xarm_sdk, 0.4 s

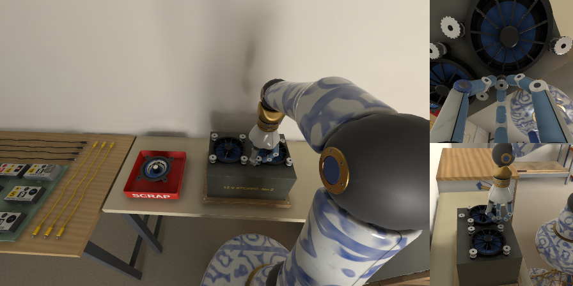R 425 26 213, 0 0 -100, -92 -39 0, 19, tips 0 -18 146, 16 9 146, -14 8 146. Base. Camera 20 155 711, 69 4 -73, 5 -100 0
arm.set_servo_cartesian([425.1, 26.2, 212.8, -179.9, 0.1, -66.7])
arm.set_gripper_position(115)
arm.move_thumb(0.0, -18.0, 145.9)
arm.move_index(16.1, 9.0, 145.9)
arm.move_middle(-14.2, 8.3, 146.2)
base.move(0.0, 0.0, 0.0)

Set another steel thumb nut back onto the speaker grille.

arm.set_servo_cartesian([425.3, 24.7, 217.0, -180.0, 0.1, -45.4])
arm.set_gripper_position(139)
arm.move_thumb(0.0, -20.2, 146.4)
arm.move_index(18.5, 10.5, 146.3)
arm.move_middle(-15.9, 9.4, 146.5)
base.move(-0.1, 0.0, 0.0)
